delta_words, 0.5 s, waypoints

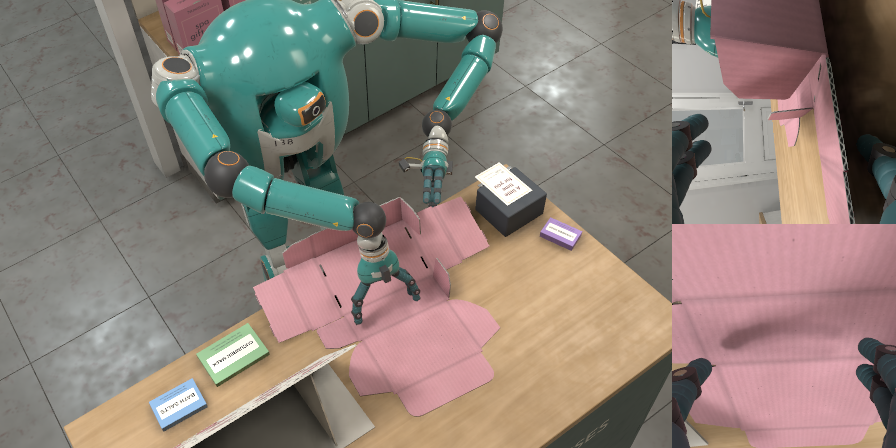R -1 1415 925, 12 97 -22, 90 -1 44, 118, tips 0 -68 146, 12 67 147, -12 67 147. L 114 1378 1148, -12 23 -97, 3 97 23, 119, tips 0 68 145, 12 -68 146, -12 -68 146. Base. Camera 1459, -6 77 63, 100 8 0

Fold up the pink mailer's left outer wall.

R left 37 up 29 away 75 tipaway 9 tipleft 5 open 1t500499500i500501500m500500500 L away 1 tipaway 0 close 1t500500501i500500500m500499500 B500500500
